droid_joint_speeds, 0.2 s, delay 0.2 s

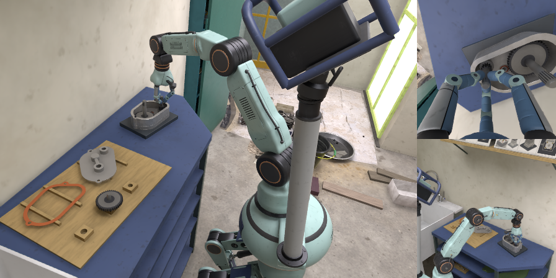R joints 31 26 72 4 70 -53, 482 -295 961, 1 -5 -100, 94 35 -1, 7, tips 0 -12 145, 9 6 145, -11 6 146. Torso joints 153. Base. Camera 85 788 1607, 12 -80 -59, -97 -23 11

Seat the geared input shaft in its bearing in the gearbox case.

[0.01, -0.01, -0.03, 0.00, 0.04, -0.01, 1.00, 0.005, -0.086, 0.045, 0.095, 0.060, 0.065, -0.110, 0.070, 0.075, 0.000, 0.000, 0.000, 0.00]
